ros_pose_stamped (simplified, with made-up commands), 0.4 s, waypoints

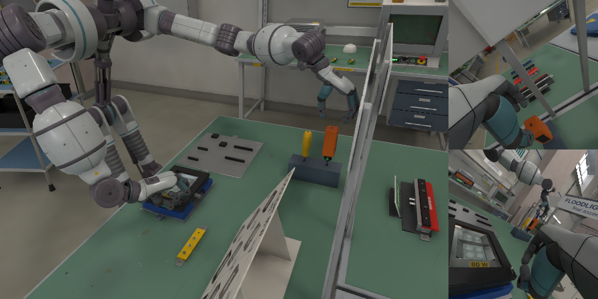R 671 -381 882, 28 41 -87, 47 73 50, 0, tips 24 46 133, 27 68 135, 9 55 87. L 1026 52 1073, 1 0 -100, -99 -10 -1, 52, tips 21 -22 153, 33 -94 155, 9 -94 154. Base. Camera 1210 -995 1550, -44 73 -51, 87 50 -3
right_pose: {position: {x: 0.6706, y: -0.3812, z: 0.8825}, orientation: {x: 0.276, y: 0.926, z: 0.247, w: 0.078}}
right_gripper: {position: 0.0000}
right_thumb: {thumb_x: 0.0240, thumb_y: 0.0465, thumb_z: 0.1335}
right_index: {index_x: 0.0274, index_y: 0.0681, index_z: 0.1355}
right_middle: {middle_x: 0.0089, middle_y: 0.0545, middle_z: 0.0865}
left_pose: {position: {x: 1.0258, y: 0.0522, z: 1.0729}, orientation: {x: -0.743, y: 0.669, z: -0.003, w: 0.001}}
left_gripper: {position: 0.0522}
left_thumb: {thumb_x: 0.0214, thumb_y: -0.0216, thumb_z: 0.1531}
left_index: {index_x: 0.0333, index_y: -0.0941, index_z: 0.1545}
left_middle: {middle_x: 0.0088, middle_y: -0.0944, middle_z: 0.1542}
base: {forward: 0.0000, left: 0.0000, turn_left: 0.000}

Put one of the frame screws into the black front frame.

right_pose: {position: {x: 0.6757, y: -0.3783, z: 0.8967}, orientation: {x: 0.352, y: 0.911, z: 0.205, w: 0.060}}
right_gripper: {position: 0.0324}
right_thumb: {thumb_x: 0.0233, thumb_y: 0.0214, thumb_z: 0.1369}
right_index: {index_x: 0.0237, index_y: 0.0941, index_z: 0.1385}
right_middle: {middle_x: 0.0089, middle_y: 0.0544, middle_z: 0.0931}
left_pose: {position: {x: 1.0256, y: 0.0523, z: 1.0728}, orientation: {x: -0.743, y: 0.669, z: -0.003, w: 0.001}}
left_gripper: {position: 0.0524}
left_thumb: {thumb_x: 0.0214, thumb_y: -0.0213, thumb_z: 0.1531}
left_index: {index_x: 0.0332, index_y: -0.0942, index_z: 0.1545}
left_middle: {middle_x: 0.0088, middle_y: -0.0941, middle_z: 0.1544}
base: {forward: -0.0001, left: 0.0000, turn_left: 0.000}
